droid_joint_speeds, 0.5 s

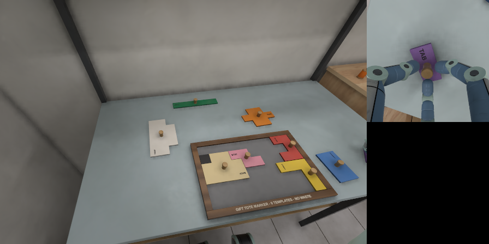R joints 63 34 72 13 68 -69, 280 -522 31, 0 0 -100, 100 3 0, 26, tips 0 -23 146, 18 10 145, -18 10 145. Torso joints 83. Base. Camera 81 196 528, 67 -12 -73, -17 -99 0

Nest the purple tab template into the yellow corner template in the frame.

[0.00, 0.01, 0.02, 0.00, -0.03, 0.00, 0.89, 0.000, 0.015, 0.003, -0.009, -0.006, 0.003, 0.009, -0.006, 0.003, 0.000, 0.000, 0.000, 0.000]
